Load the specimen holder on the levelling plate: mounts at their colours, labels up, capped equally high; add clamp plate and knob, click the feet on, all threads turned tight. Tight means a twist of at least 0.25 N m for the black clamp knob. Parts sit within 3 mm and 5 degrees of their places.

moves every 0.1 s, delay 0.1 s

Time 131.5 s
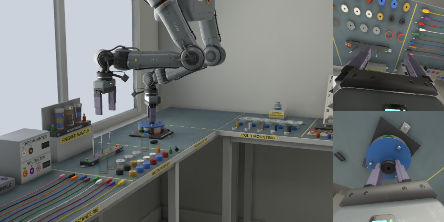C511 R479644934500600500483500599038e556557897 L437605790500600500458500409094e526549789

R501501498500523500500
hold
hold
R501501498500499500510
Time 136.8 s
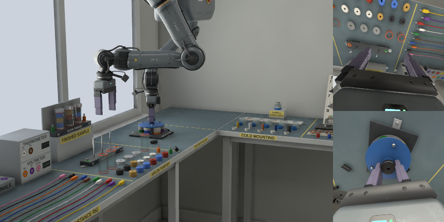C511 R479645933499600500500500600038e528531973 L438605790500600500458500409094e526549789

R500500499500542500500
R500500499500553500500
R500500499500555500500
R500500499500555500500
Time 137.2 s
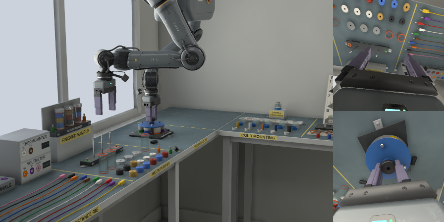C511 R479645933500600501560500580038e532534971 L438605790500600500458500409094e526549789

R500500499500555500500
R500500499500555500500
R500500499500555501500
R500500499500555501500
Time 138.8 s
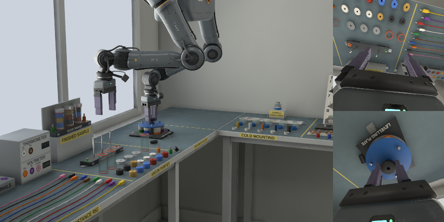C511 R479645933500600500423500436038e557555932 L438605790500600500458500409094e526549789

R500500498500555500500e503505464
R500500498500555499500
R500500498499555500500
R500500498499555500500
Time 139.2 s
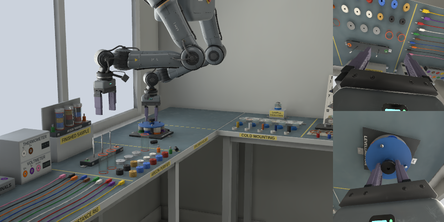C511 R479645934500600500401500515038e560557916 L438605790500600500458500409094e526549789

R500500498499553500500e496501474
R500500498499534500500
R500500498499512500500
hold
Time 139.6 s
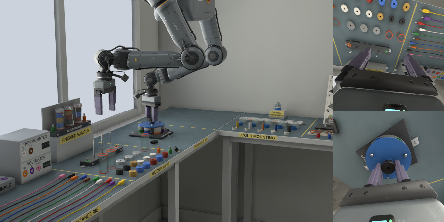C511 R479645934500600500428500570038e559557906 L437605790500600500458500409094e526549789

hold
R500500498500521500500
R500500498500539500500
R500500498499529500500
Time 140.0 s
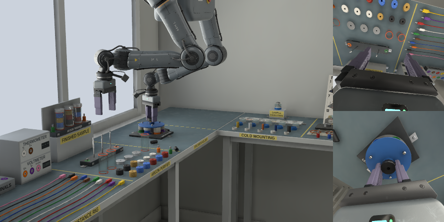C511 R479645934500600500445500584038e559557904 L437605790500600500458500409094e526549789

hold
hold
R500500498500521500500
R500500498500539500500
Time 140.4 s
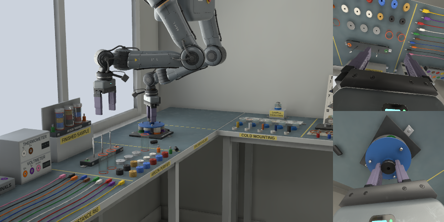C511 R479645934500600500464500593038e557557900 L438605790500600500458500409094e526549789

R500501498499529500500
hold
R500500498500502500500
hold
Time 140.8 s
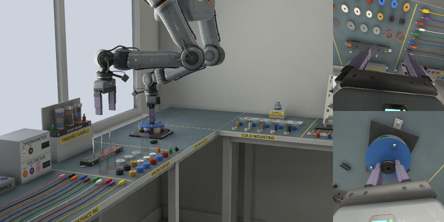C511 R479645934500600500497500600038e555557896 L437605790500600500458500409094e526549789

hold
R500500498500512500500
R500500498499522500500e495500493
R500500498500516500500
R500500498500506500500
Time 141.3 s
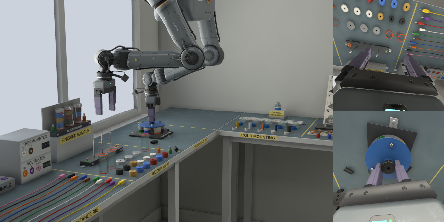C511 R479645934500600500513500599038e554557895 L437605790500600500458500409094e526549789

hold
hold
R500500498500501500511
hold
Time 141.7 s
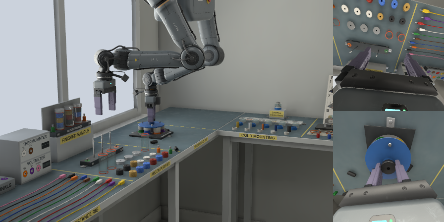C511 R479645934500600500518500598038e554557894 L437605790500600500458500409094e526549789

hold
hold
hold
hold
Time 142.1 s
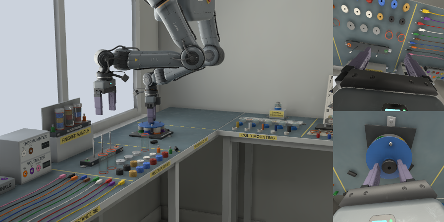C511 R479645933500600500518500598049e554557894 L438605790500600500458500409094e526549789

R499500501500487500500
R499500500500464500500
R500500501500448500500
R501500501499443500500
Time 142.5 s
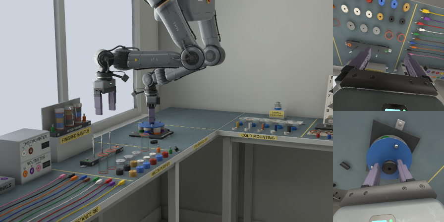C511 R479645933500600500472499596049e557557899 L438605790500600500458500409094e526549789

R500500500499443500500e507500523
R499500500500444500500
R499500501500444500500
R499500500499444500500
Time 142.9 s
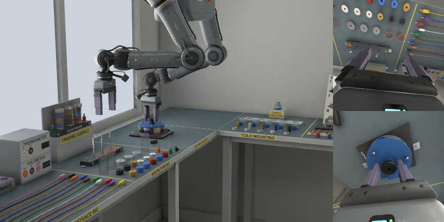C511 R479645933500600500413500549049e559557908 L438605790500600500458500409094e526549789

R499500499499444500500e499499531
R500500500499444500500
R500500501499444500500
R499500499499444500500
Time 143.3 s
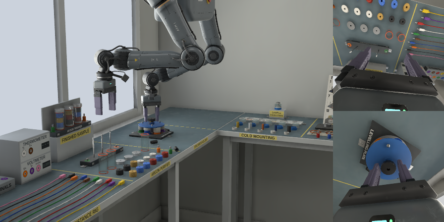C511 R479645933500600500406500465049e559557922 L438605790500600500458500409094e526550789

R499500499500444500500e490491542
R500500500500443500500
R501500501500443500500
R500500500499444500500
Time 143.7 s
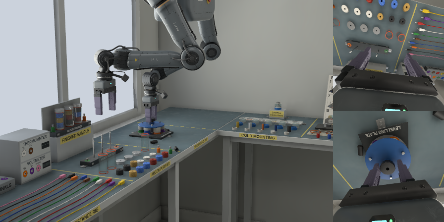C511 R479645933500600501478501403049e554551944 L438605790500600500458500409094e526549789

R500500500499457499500
R500500500500480499500
hold
hold
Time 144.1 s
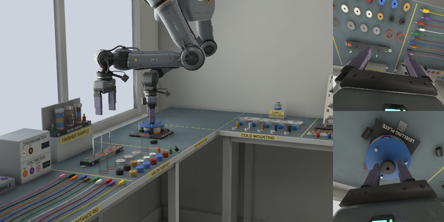C511 R479645933501600500517500401049e550549950 L438605790500600500458500409094e526549789

hold
hold
R500500500500500500460
R500500500500500500460
R500500500500500500460
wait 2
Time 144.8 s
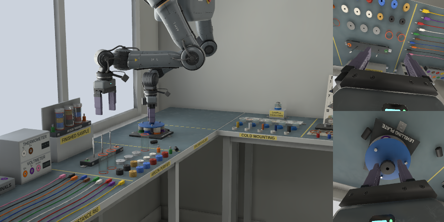C511 R479645933501600500517500401046e550549950 L438605790500600500458500409094e526549789

R501500499500500500460
R501500499500502500500
R501500499500512500500
R500500498500520500500
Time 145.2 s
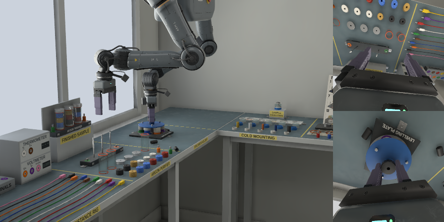C511 R479645933501600500514500401038e550549950 L437605790500600500458500409094e526549789

R500500498500516500500
hold
hold
hold
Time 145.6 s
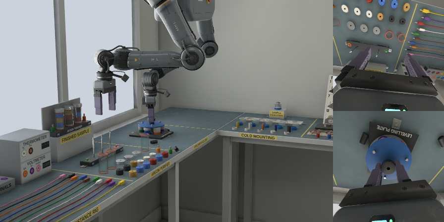C511 R479645933501600500498500400038e552550947 L438605790500600500458500409094e526549789

hold
R500500498500502500511
hold
hold
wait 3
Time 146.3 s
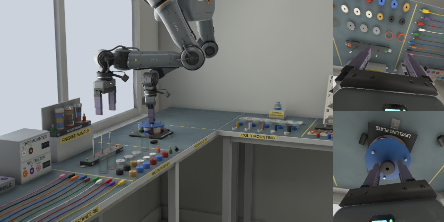C511 R479645933501600500496500400049e552550946 L438605790500600500458500409094e526549789

R500492500
R500477500
R504473491499505499500
R511480477499514496500e502511474
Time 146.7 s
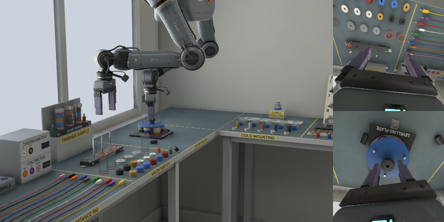C511 R479640933501600500496500400049e553551946 L438605790500600500458500409094e526549789

R517492463499521493500e500515462
R519504456498524492500
R521512452497525492500
R521514451497524492500
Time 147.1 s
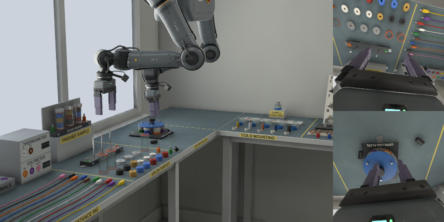C511 R486637916510599496464499407049e555557927 L437605790500600500458500409094e526549789

R521513451496523493500
R520513451496523494500
R520513451495523494500
R519513451495523495500
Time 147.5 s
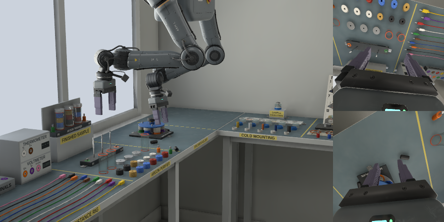C511 R494642897516598487436500423049e559557917 L438605790500600500458500409094e526549789

R518512451494523496500
R519512452494523497500
R518513452493524497500e517493488
R517513452492526497500e517492484
